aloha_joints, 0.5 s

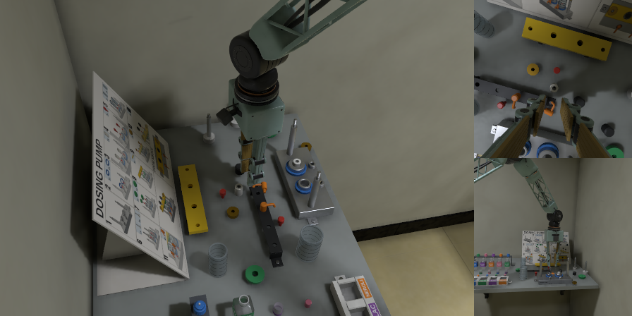R joints 61 47 93 -1 40 112, 440 -731 77, -1 0 -100, 14 -99 0, 34. Torso joints 167. Base. Camera 658 -42 885, -18 -66 -73, -98 22 4
[1.057, 0.827, 1.632, -0.012, 0.691, 1.959, 0.19, 0.167, 0.000, 0.000, 0.000]

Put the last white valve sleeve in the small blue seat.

[1.026, 0.843, 1.617, -0.005, 0.678, 2.128, 0.19, 0.167, 0.000, 0.000, 0.000]
